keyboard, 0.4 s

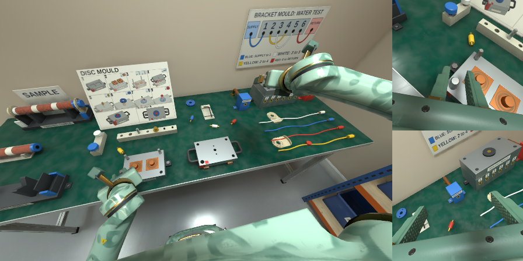R 287 268 447, 15 56 81, 98 1 -19, 110. L -281 478 179, -53 62 58, 74 1 67, 27. Base. Head -12 51. Camera 560, 0 78 63, 100 0 0

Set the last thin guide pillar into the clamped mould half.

L> a4 r22 w76 e14 l1 x1
